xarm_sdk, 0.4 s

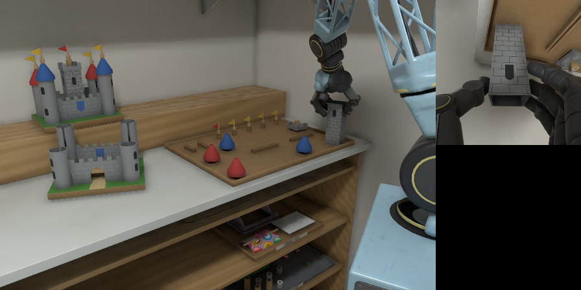R 374 -552 139, -5 -54 -84, 99 -14 3, 49, tips 0 -37 175, 30 35 178, 0 35 178, -30 35 178. Camera 115 728 455, 47 -81 -34, -87 -50 -2
arm.set_servo_cartesian([374.2, -552.5, 139.1, 178.2, 33.0, 81.1])
arm.set_gripper_position(271)
arm.move_thumb(0.0, -36.7, 175.4)
arm.move_index(30.3, 35.3, 177.6)
arm.move_middle(0.0, 35.2, 178.0)
arm.move_ring(-30.3, 35.3, 177.8)

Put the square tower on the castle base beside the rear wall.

arm.set_servo_cartesian([375.9, -550.2, 157.2, 178.2, 33.0, 81.1])
arm.set_gripper_position(183)
arm.move_thumb(0.0, -29.9, 174.3)
arm.move_index(30.3, 30.1, 176.7)
arm.move_middle(0.0, 30.1, 177.1)
arm.move_ring(-30.3, 30.0, 176.9)
